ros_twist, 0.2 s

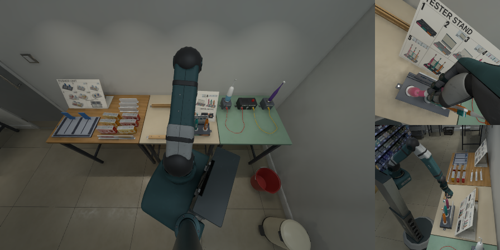R 236 -445 271, -4 40 -92, 18 -90 -40, 0, tips 16 38 125, 23 47 125, 6 53 126. Base. Head -64 57. Camera -29 110 1055, 24 -48 -84, -90 -44 0

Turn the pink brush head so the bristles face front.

twist: {linear: {x: 0.009, y: 0.004, z: 0.008}, angular: {x: -0.17, y: 0.10, z: 0.54}}
gripper: {position: 0.000}
thumb: {thumb_x: 0.000, thumb_y: 0.000, thumb_z: 0.000}
index: {index_x: 0.000, index_y: 0.000, index_z: 0.000}
middle: {middle_x: 0.000, middle_y: 0.000, middle_z: 0.000}
cmd_vel: {linear: {x: 0.000, y: 0.000}, angular: {z: 0.00}}
head: {pan: 0.00, tilt: 0.00}
